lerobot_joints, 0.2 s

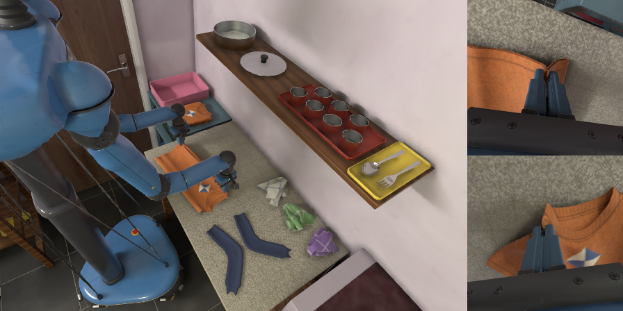R joints 0 12 76 0 -88 -94, 507 -213 60, 0 0 -100, -100 -7 0, 4. L joints -6 8 81 0 -89 -81, 484 178 59, 0 1 -100, 100 6 0, 7. Torso joints 815. Base. Camera 35 -791 1147, 44 50 -75, 80 -59 7
{"right_j1.pos": -0.3, "right_j2.pos": 11.8, "right_j3.pos": 76.0, "right_j4.pos": 0.1, "right_j5.pos": -87.6, "right_j6.pos": -93.5, "right_grip.pos": 4, "left_j1.pos": -5.5, "left_j2.pos": 8.3, "left_j3.pos": 80.5, "left_j4.pos": -0.3, "left_j5.pos": -88.8, "left_j6.pos": -81.0, "left_grip.pos": 8, "t1.pos": 815.5, "forward.pos": 0.0, "left.pos": 0.0, "turn_left.pos": 0.0}

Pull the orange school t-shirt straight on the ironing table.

{"right_j1.pos": -0.2, "right_j2.pos": 10.2, "right_j3.pos": 81.3, "right_j4.pos": 0.1, "right_j5.pos": -91.5, "right_j6.pos": -93.6, "right_grip.pos": 0, "left_j1.pos": -5.7, "left_j2.pos": 6.7, "left_j3.pos": 85.7, "left_j4.pos": -0.3, "left_j5.pos": -92.4, "left_j6.pos": -80.9, "left_grip.pos": 8, "t1.pos": 815.6, "forward.pos": 0.1, "left.pos": 0.0, "turn_left.pos": 0.0}
